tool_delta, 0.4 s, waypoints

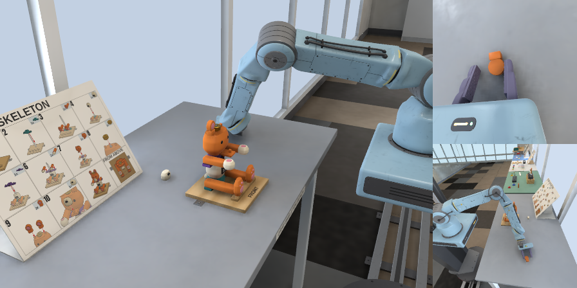R 86 583 1335, 14 51 85, 99 0 -17, 44. Camera 599, 0 44 90, 100 0 0

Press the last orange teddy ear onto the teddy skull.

R500500500500500500473
